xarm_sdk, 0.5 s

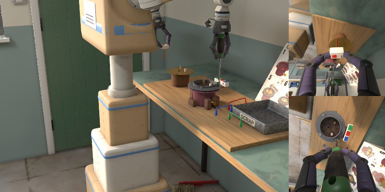R 392 -160 247, 0 0 -100, 97 25 0, 23, tips 0 -20 146, 0 19 147. L 331 270 218, 13 -47 -88, 97 26 0, 31, tips 0 24 146, 0 -23 146. Base. Camera -451 -1400 591, 35 87 -34, 93 -37 -1
right.set_servo_cartesian([391.8, -159.7, 246.5, 180.0, -0.2, 104.4])
right.set_gripper_position(154)
right.move_thumb(0.0, -20.4, 146.1)
right.move_index(0.0, 19.0, 146.7)
left.set_servo_cartesian([331.2, 270.0, 218.3, 179.9, 28.8, 105.0])
left.set_gripper_position(206)
left.move_thumb(0.0, 24.0, 145.6)
left.move_index(0.0, -23.2, 146.4)
base.move(0.0, 0.0, 0.0)

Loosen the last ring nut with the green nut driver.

right.set_servo_cartesian([392.4, -160.4, 247.0, 180.0, 0.0, 151.6])
right.set_gripper_position(38)
right.move_thumb(0.0, 6.6, 133.2)
right.move_index(0.0, -18.4, 126.6)
left.set_servo_cartesian([331.7, 269.8, 218.4, 180.0, 28.8, 105.0])
left.set_gripper_position(106)
left.move_thumb(0.0, 12.2, 141.8)
left.move_index(0.0, -7.1, 140.8)
base.move(0.1, -0.1, 0.0)
